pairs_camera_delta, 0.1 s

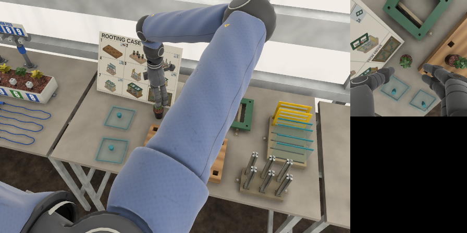R -79 -89 1277, 0 62 78, 35 73 -58, 68, tips 0 -46 177, 15 45 178, -15 44 178. Base. Camera 1111, -1 -61 -79

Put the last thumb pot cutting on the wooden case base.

position x=+1 y=+1 z=+22 rotation rx=+1.0 ry=-0.4 rz=-1.0 grip=+1 thumb thumb_x=+0 thumb_y=+0 thumb_z=+0 index index_x=+0 index_y=+0 index_z=+0 | base forward=+0 left=+0 turn_left=+0.0
